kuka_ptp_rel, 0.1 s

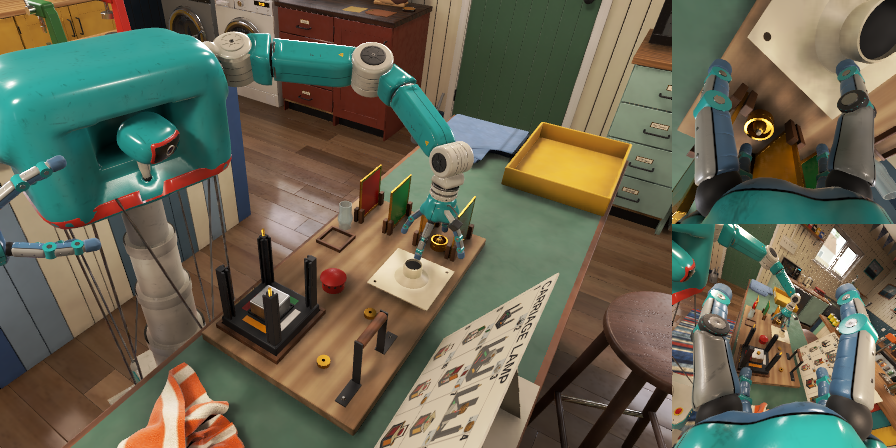R joints 35 45 5 103 128 -80 62, 416 -215 1273, -4 100 -7, 96 2 -26, 126, tips 0 -73 123, 72 0 123, 0 72 123, -72 0 123. L joints 71 64 -91 64 -73 66 -68, 528 460 927, -1 -7 -100, 21 -97 7, 126, tips 0 73 123, 73 0 124, 0 -72 123, -73 0 123. Torso joints 531. Camera 1014 -299 1628, -59 54 -60, 67 74 2

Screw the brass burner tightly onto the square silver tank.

L: PTP_REL {A1 -0.08, A2 -0.15, A3 0.02, A4 -0.27, A5 0.03, A6 -0.02, A7 -0.14}
